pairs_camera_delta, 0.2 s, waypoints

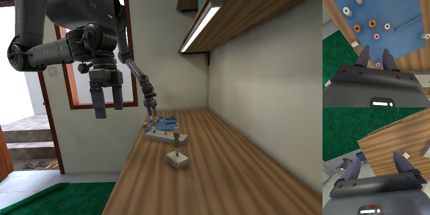R -158 7 459, 6 98 21, 19 -22 96, 94. L -68 54 1157, 18 92 36, 78 9 -62, 40. Base. Camera 394, -6 -98 -21

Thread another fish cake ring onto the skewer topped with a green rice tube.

R: position x=+0 y=+0 z=+0 rotation rx=-0.1 ry=+0.0 rz=+0.0 | L: position x=-14 y=+7 z=+46 rotation rx=+4.2 ry=+0.5 rz=-3.5
